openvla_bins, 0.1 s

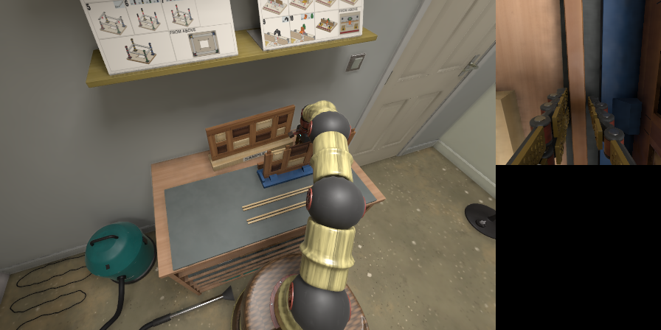R 292 -70 1193, 1 61 79, 34 74 -58, 26. Camera 947, 0 -61 -79

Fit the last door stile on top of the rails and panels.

128 128 128 128 128 128 0
